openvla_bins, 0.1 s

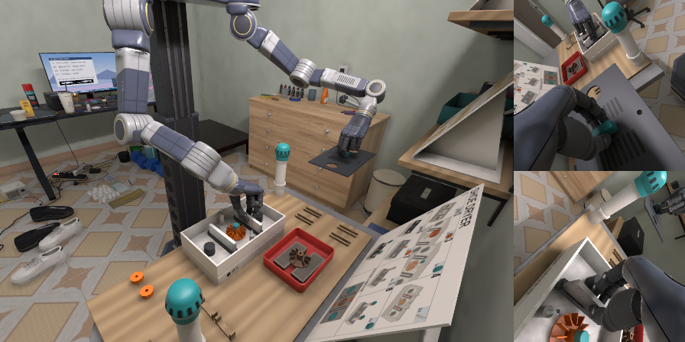R -23 129 700, 18 93 31, 66 -35 67, 3, tips 14 36 124, 24 54 126, 5 54 126, -10 43 56, -22 41 51. L 325 -66 906, -4 88 48, 68 -33 65, 9, tips 15 -35 124, 24 -59 125, 6 -59 125, -10 -41 59, -20 -38 54. Base. Camera 529, 4 -88 -48

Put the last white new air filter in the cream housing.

128 129 129 127 129 127 0 128 128 128 128 128 128 128 128 128 128 128 128 128 128 128 128 128 128 128 128 128 0 128 128 128 128 128 128 128 128 128 128 128 128 128 128 128 128 128 128
